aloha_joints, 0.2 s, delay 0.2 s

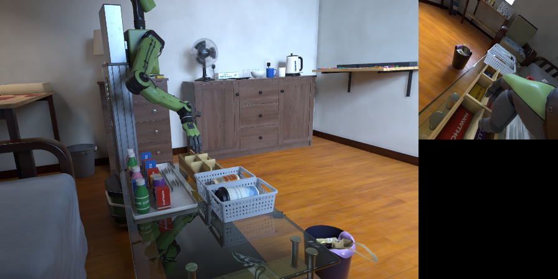R joints -44 44 112 -79 122, 166 -452 515, 1 2 -100, -7 -100 -2, 49, tips 15 17 124, 24 83 126, 6 79 126, -10 40 66. Torso joints 517. Base. Camera -360 -1727 903, 42 88 -24, 90 -44 -4
[-0.770, 0.765, 1.953, -1.383, 2.138, 0.51, 0.015, 0.017, 0.124, 0.024, 0.083, 0.126, 0.006, 0.079, 0.126, -0.010, 0.040, 0.066, 0.517, 0.000, 0.000, 0.000]

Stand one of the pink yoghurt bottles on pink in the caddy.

[-0.809, 0.826, 2.058, -1.486, 2.171, 0.44, 0.015, 0.019, 0.125, 0.024, 0.075, 0.125, 0.006, 0.075, 0.126, -0.010, 0.040, 0.066, 0.517, 0.000, 0.000, 0.000]
